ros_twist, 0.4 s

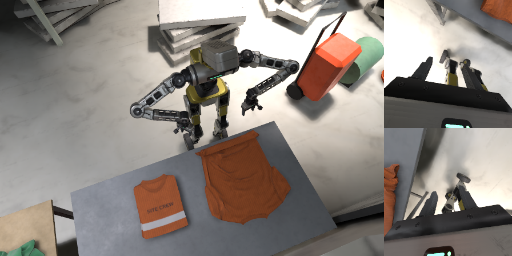R 218 -249 866, 4 0 -100, -77 -64 -3, 52. L 219 225 860, 6 1 -100, 18 -98 0, 72. Base. Camera 967 -422 2430, -44 13 -89, 35 94 -4

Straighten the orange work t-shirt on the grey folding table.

right_twist: {linear: {x: 0.045, y: 0.006, z: 0.000}, angular: {x: 0.04, y: 0.08, z: -1.30}}
right_gripper: {position: 0.052}
left_twist: {linear: {x: 0.052, y: 0.000, z: 0.002}, angular: {x: -0.05, y: 0.11, z: 1.47}}
left_gripper: {position: 0.072}
cmd_vel: {linear: {x: 0.000, y: 0.000}, angular: {z: 0.000}}
